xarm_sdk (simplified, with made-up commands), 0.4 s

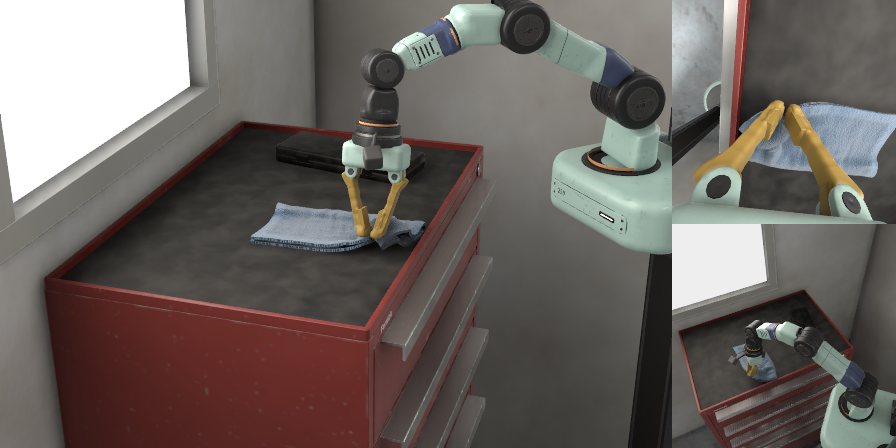R 470 -33 38, 15 15 -98, 68 -73 -1, 3. Camera 1143 1235 693, -40 -82 -41, -90 44 -1
arm.set_servo_cartesian([470.3, -32.6, 38.1, -179.7, -12.1, 42.7])
arm.set_gripper_position(27)

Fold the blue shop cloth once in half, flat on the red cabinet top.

arm.set_servo_cartesian([470.4, -31.6, 24.2, -180.2, -12.1, 42.8])
arm.set_gripper_position(257)
